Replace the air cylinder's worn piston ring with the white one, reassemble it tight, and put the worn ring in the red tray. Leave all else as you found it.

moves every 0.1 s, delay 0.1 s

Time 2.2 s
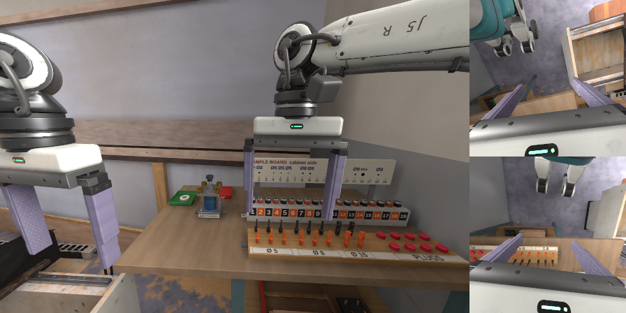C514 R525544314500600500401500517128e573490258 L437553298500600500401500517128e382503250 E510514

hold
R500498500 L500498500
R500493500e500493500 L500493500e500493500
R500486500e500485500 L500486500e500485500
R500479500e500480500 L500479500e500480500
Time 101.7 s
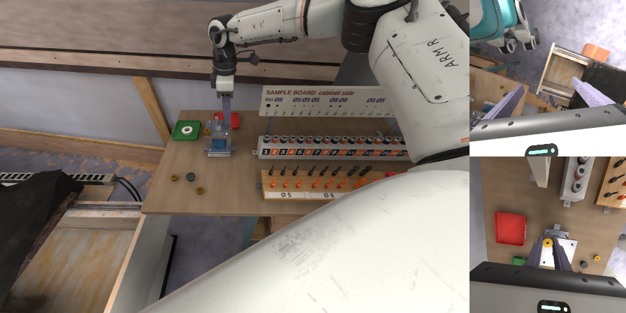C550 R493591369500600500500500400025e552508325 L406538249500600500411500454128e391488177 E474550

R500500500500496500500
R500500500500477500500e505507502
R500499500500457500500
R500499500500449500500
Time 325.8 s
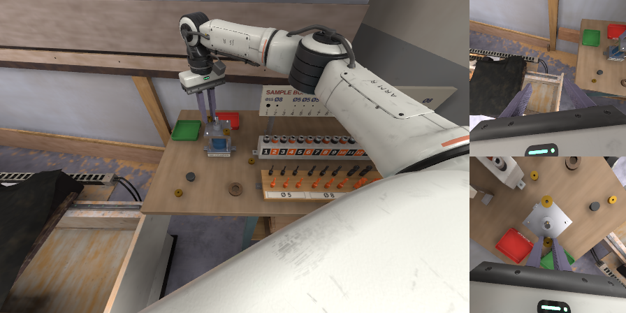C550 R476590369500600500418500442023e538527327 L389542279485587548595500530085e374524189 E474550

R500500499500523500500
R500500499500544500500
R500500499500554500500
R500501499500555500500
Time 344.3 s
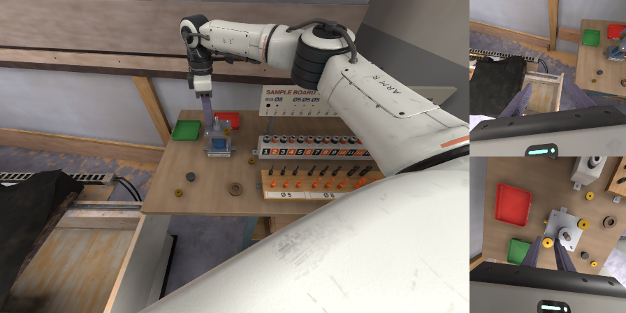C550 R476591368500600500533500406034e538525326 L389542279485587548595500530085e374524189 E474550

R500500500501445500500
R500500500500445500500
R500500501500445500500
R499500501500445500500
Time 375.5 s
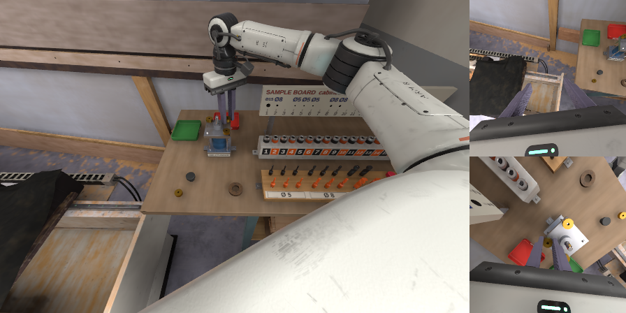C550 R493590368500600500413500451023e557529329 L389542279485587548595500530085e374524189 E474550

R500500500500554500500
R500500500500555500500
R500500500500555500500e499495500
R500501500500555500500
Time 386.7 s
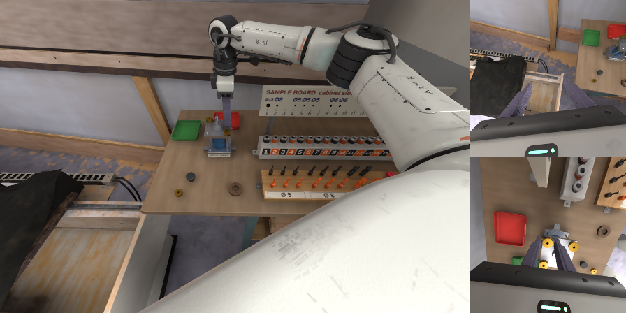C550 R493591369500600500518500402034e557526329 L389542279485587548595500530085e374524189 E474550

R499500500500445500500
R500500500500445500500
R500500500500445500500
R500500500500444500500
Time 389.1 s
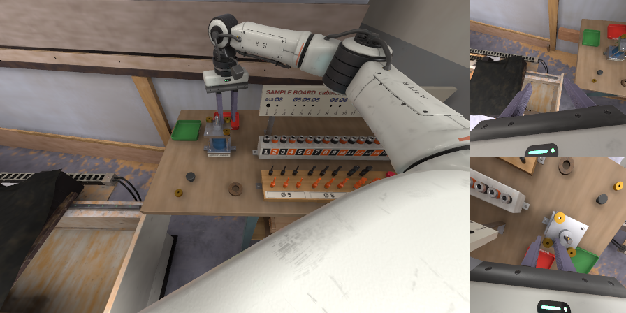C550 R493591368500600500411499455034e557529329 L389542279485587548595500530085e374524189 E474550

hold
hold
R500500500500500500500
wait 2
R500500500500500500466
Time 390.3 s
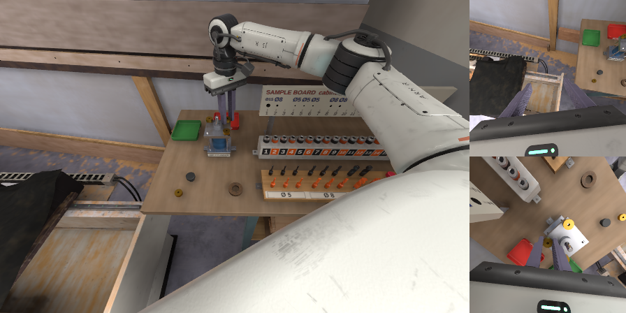C550 R493591368500600500421499439023e557529329 L389542279485587548595500530085e374524189 E474550

R500500500500523500500
R500500500500544500500
R500500500500553500500
R500500500500555499500
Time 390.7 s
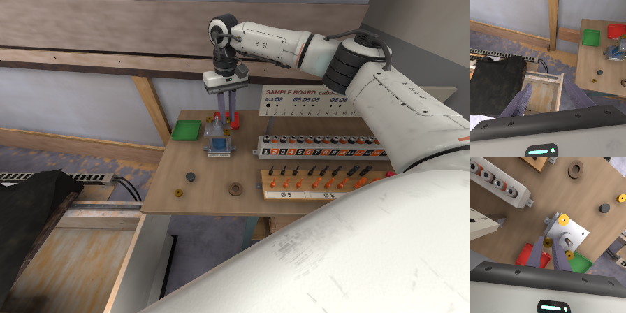C550 R493591368499600500402499479023e557529329 L389542279485587548595500530085e374524189 E474550

R500500500500556499500
R500500500500555500500e500497500
R500500500500555500500
R500500500500555500500
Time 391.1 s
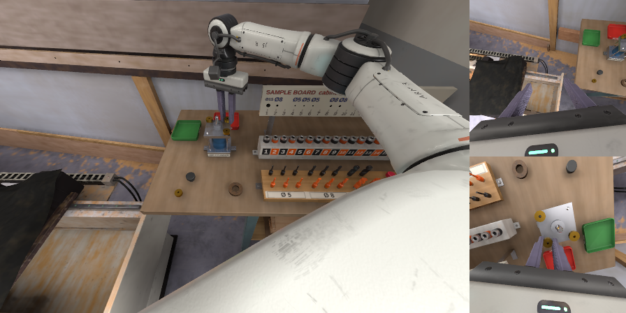C550 R493591368500600500418500558023e557528329 L389542279485587548595500530085e374524189 E474550

R500501500500555500500
R500501500500555500500
R501501500500556500500
R501501500500556500500
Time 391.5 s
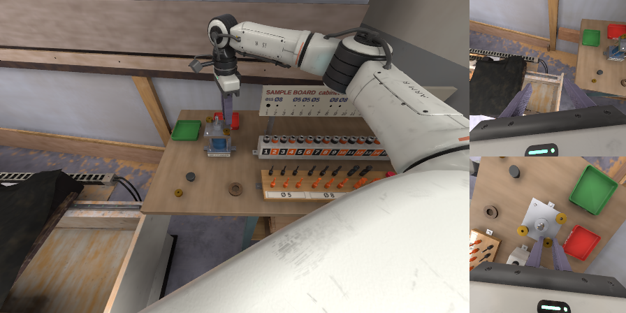C550 R493591369500600500488500599023e557528329 L389542279485587548595500530085e374524189 E474550

R501501500500555500500e500496500
R500501500500555500500
R500501499500555500500
R500501499500555500500
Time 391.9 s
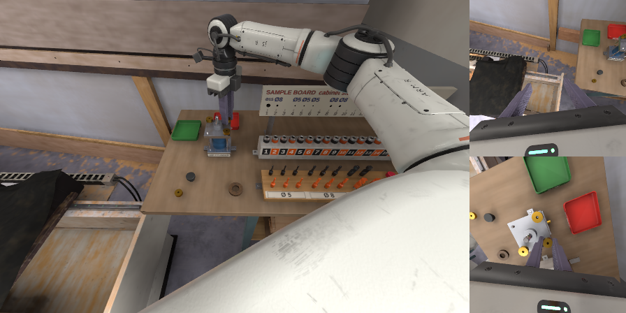C550 R493591369500600500566500575023e557527329 L389542279485587548595500530085e374524189 E474550

R500501499500555500500
R500501499500556500500
R500501499500556500500
R500501499500556500500
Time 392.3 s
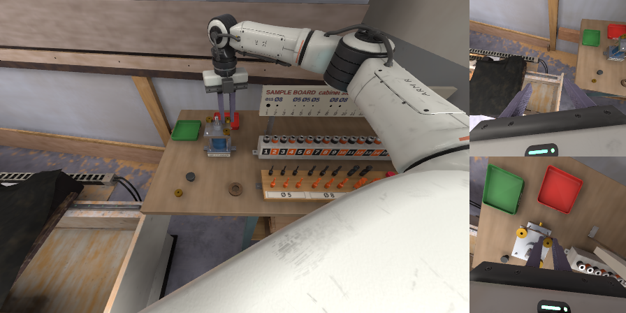C550 R493591369500600500600500503023e557527329 L389542279485587548595500530085e374524189 E474550

R500501499499557500500
R500501500500558500500
R501501501500558500500
R501501501500557500500
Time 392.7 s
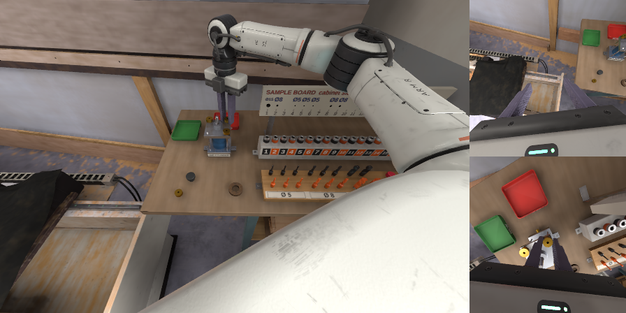C550 R493591368500600500569500428024e557527329 L389542279485587548595500530085e374524189 E474550

R500501500500556500500e499497500
R500501500500553500500
R500501500500534500500
R500501500500513500500
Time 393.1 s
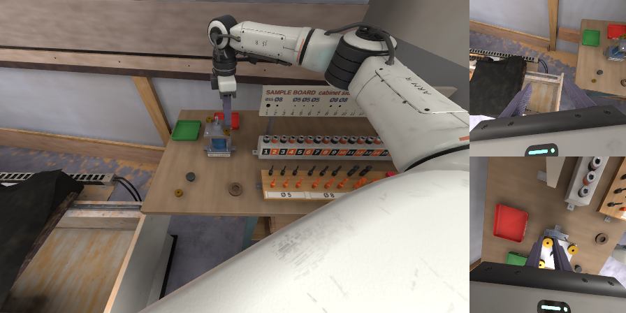C550 R493591369500600500499500400024e557526329 L389542279485587548595500530085e374524189 E474550

hold
hold
R500501500500499500512
hold
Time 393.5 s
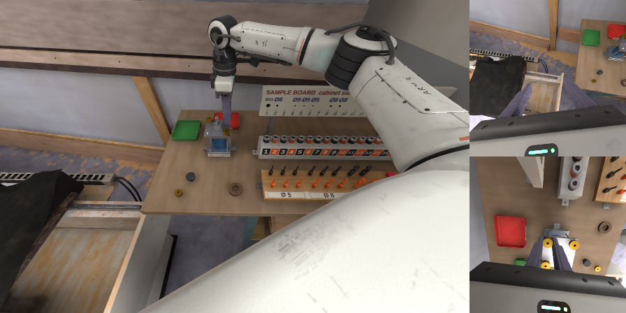C550 R493591369500600500494500400024e557526329 L389543279485587548595500530085e374524189 E474550

hold
hold
hold
hold
R499493500
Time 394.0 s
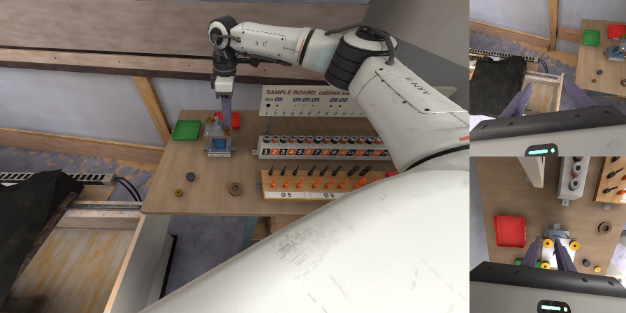C550 R493592369500600500494500400036e557526329 L389542279485587548595500530085e374524189 E474550

R500485500
R500473500
R500464500
R500460500
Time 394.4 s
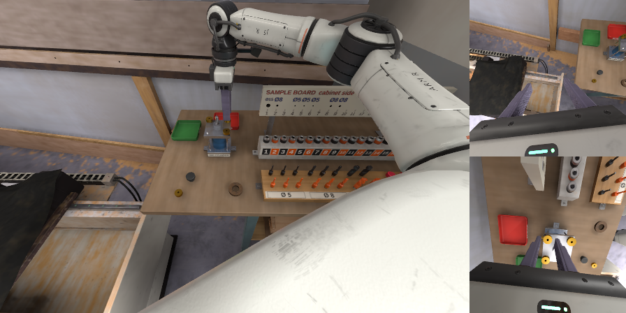C550 R493581369500600500495500400036e556521328 L389542279485587548595500530085e374524189 E474550

R500463499499499500510
R497475495499493500500
R493489490500485500500
R489502483501472500500
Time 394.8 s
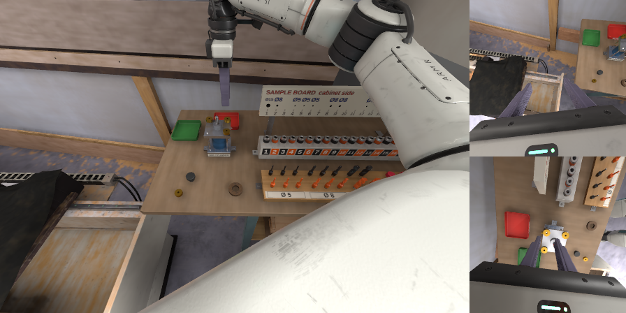C550 R492569366500600500506500400037e554517327 L389542279485587548595500530085e374524189 E474550

R485512476500460500500
R482518473500455500500
R480519472500453500500
R481519471500452500500
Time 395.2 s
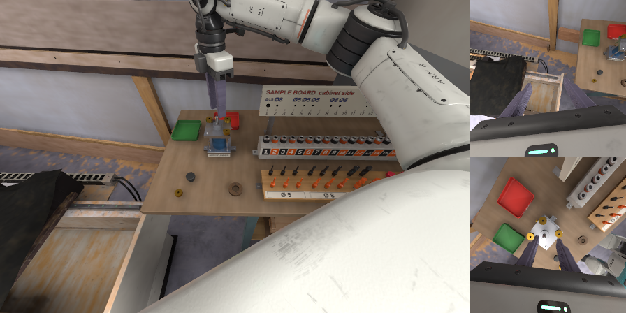C550 R484576355500600500565500424046e554520328 L389542279485587548595500530085e374524189 E474550

R481518471500452500500e492507501
R481518471499453500500e492506500
R481518471499453500500
R481519471500452500500
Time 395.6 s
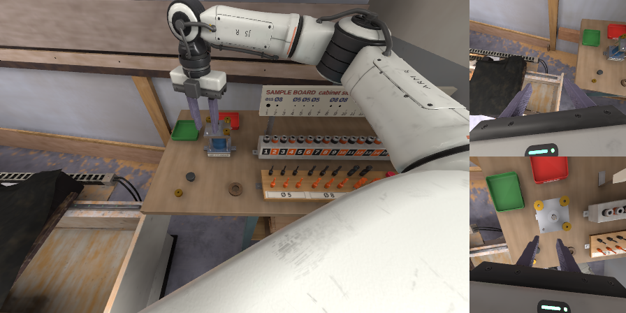C550 R476584342500600500599500487046e550523328 L389542279485587548595500530085e374524189 E474550

R481518471500452500500
R481518472500453500500
R481518472500452501500
R481518471499452501500
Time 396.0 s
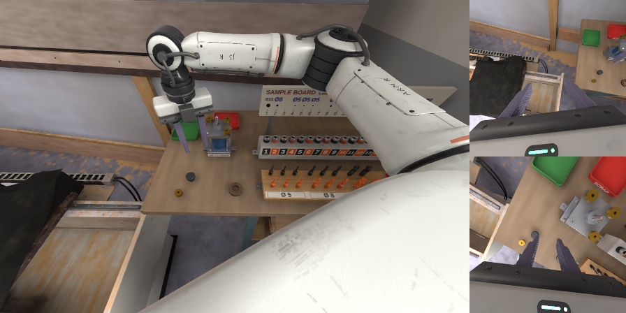C550 R468592329500600500583500556046e543527328 L389542279485587548595500530085e374524189 E474550

R481518471499453500500
R481518471500453500500
R481518472500452500500
R482518473500454500500
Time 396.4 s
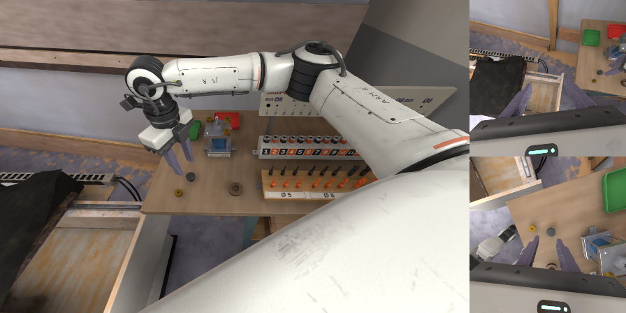C550 R460600317500600500524500597046e534532326 L389542279485587548595500530085e374524189 E474550

R483517474500458501500
R487517481500468501500
R492519488500480500500
R497517495500491500500
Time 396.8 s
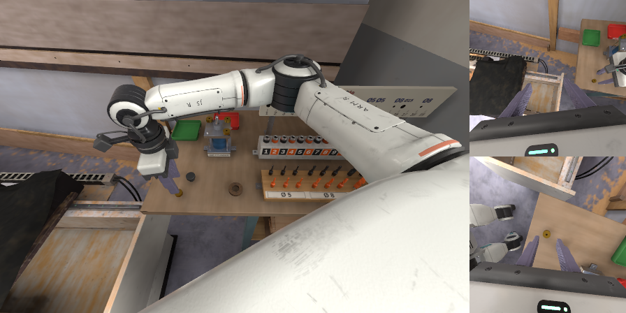C550 R454608308500600500476500597046e528536323 L389542279485587548595500530085e374524189 E474550

R499513498
R500507500
hold
R500500501500500500500
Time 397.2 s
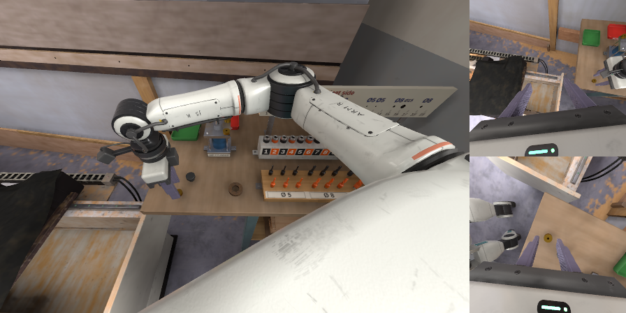C550 R454612308500600500474500596046e527538323 L389542279485587548595500530085e374524189 E474550

hold
R500500500
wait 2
R500507500
R500514500
R501517500
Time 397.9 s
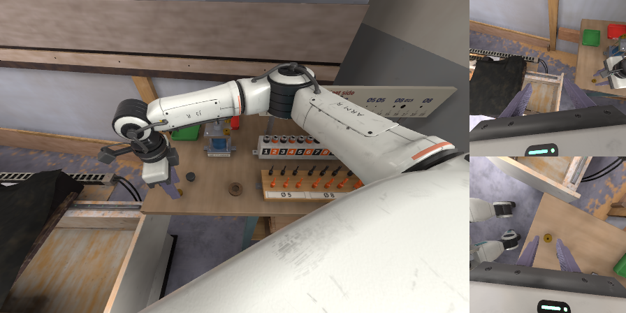C550 R454614308500600500474500596046e527540323 L389542279485587548595500530085e374524189 E474550

R500515500
R500511501
R500508500
hold
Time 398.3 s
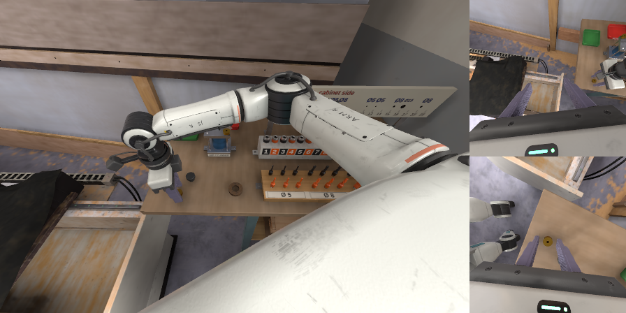C550 R454619308500600500474500596046e527542323 L389542279485587548595500530085e374524189 E474550

hold
R500500500500500500460
R500500500500500500460
R500500500500500500460
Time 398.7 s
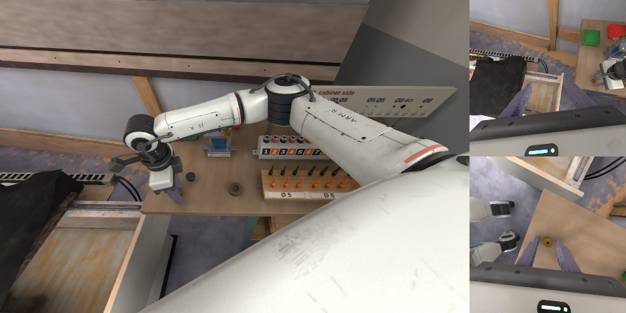C550 R454620308500600500474500596042e527542323 L389542279485587548595500530085e374524189 E474550

R500500500500500500469
hold
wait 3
R500495500
R500489500
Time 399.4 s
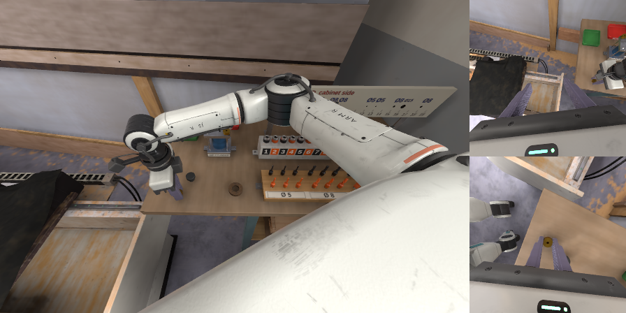C550 R454620308500600500474500596023e527542323 L389542279485587548595500530085e374524189 E474550

R500480500
R500473500
R500469500
R501471501499499500500
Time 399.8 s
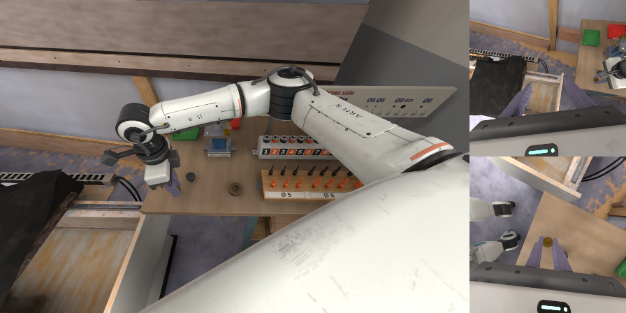C550 R454610308500600500474500596023e528537323 L389542279485587548595500530085e374524189 E474550

R503476506500492500500
R506481512500483500500
R511483521500469500500
R515483530500457500500
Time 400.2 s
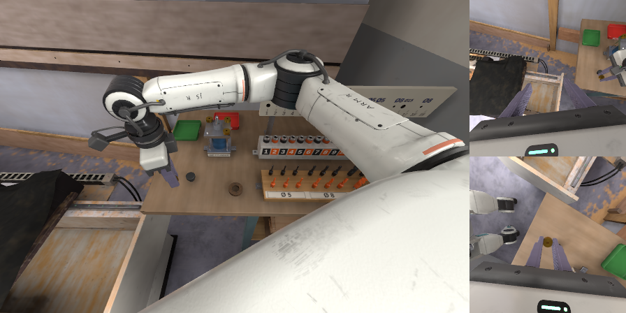C550 R456600311500600500456500590023e532532325 L389542279485587548595500530085e374524189 E474550

R518482535500451499500
R518482536500448499500
R518482536500447500500
R518482536500447500500
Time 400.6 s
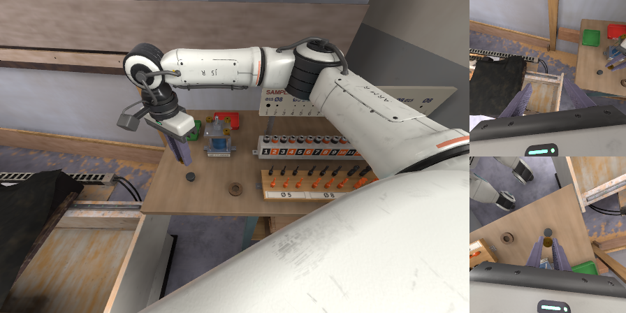C550 R464592327500600499407500536023e540529327 L389542279485587548595499530085e374524189 E474550

R519482536501447500500
R518482535501448500500
R518483534500449500500
R516485532500453500500
